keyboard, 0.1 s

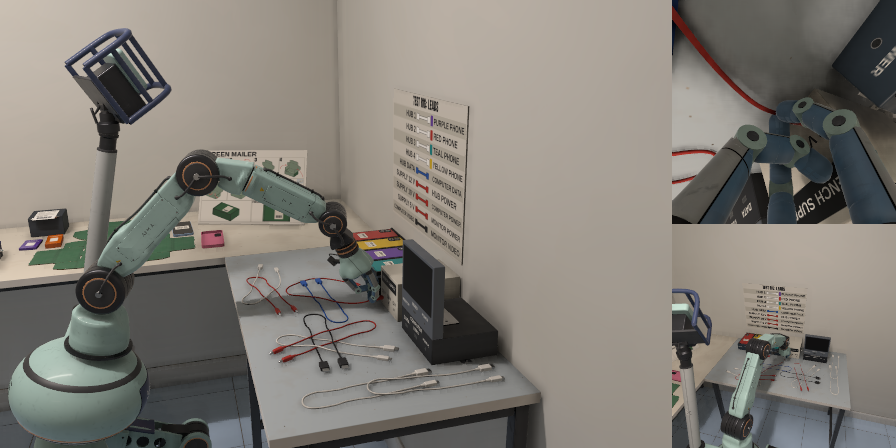R 80 683 1513, 39 91 10, 89 -41 22, 11, tips 0 28 102, 6 -2 144, -6 -2 144. Base. Camera 710, -1 30 95, 100 2 0

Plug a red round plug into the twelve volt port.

> z2
